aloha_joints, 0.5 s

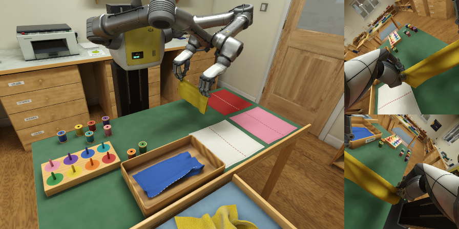R joints 116 2 -95 90 -60 99 12, 333 121 936, 0 0 -100, -1 -100 0, 0, tips 17 43 134, 27 55 136, 6 51 135, -11 51 131. L joints 91 67 -88 121 115 -42 -29, 542 121 935, 0 0 -100, 1 100 0, 0, tips 18 -47 131, 25 -62 134, 6 -54 136, -11 -53 132. Torso joints 645. Base. Camera 1156 -494 1360, -69 47 -55, 55 84 4
[1.586, 1.175, -1.542, 2.116, 2.006, -0.728, -0.514, 0.00, 0.018, -0.047, 0.131, 0.025, -0.062, 0.134, 0.006, -0.054, 0.136, -0.011, -0.053, 0.132, 2.031, 0.037, -1.651, 1.571, -1.050, 1.721, 0.207, 0.00, 0.017, 0.043, 0.134, 0.027, 0.055, 0.136, 0.006, 0.051, 0.135, -0.011, 0.051, 0.131, 0.645, 0.000, 0.000, 0.000]

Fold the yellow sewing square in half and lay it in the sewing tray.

[1.596, 1.166, -1.544, 2.103, 1.998, -0.723, -0.481, 0.00, 0.021, -0.076, 0.115, 0.022, -0.045, 0.126, 0.006, -0.039, 0.128, -0.011, -0.052, 0.132, 2.031, 0.066, -1.651, 1.603, -1.068, 1.724, 0.183, 0.00, 0.023, 0.085, 0.111, 0.018, 0.029, 0.123, 0.005, 0.039, 0.128, -0.011, 0.051, 0.131, 0.645, 0.000, 0.000, 0.000]
